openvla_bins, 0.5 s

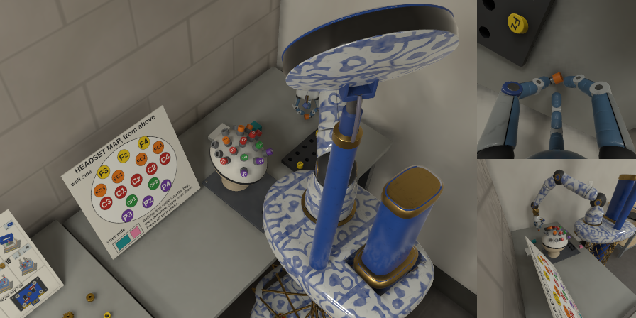R 262 -185 2096, 7 62 78, -75 -48 45, 25, tips 0 -21 146, 19 11 146, -17 10 145. Base. Camera 2331, -1 -61 -79

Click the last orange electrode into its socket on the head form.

122 128 126 112 146 57 49 128 128 128 127 127 128 128 128 128 128 128 128
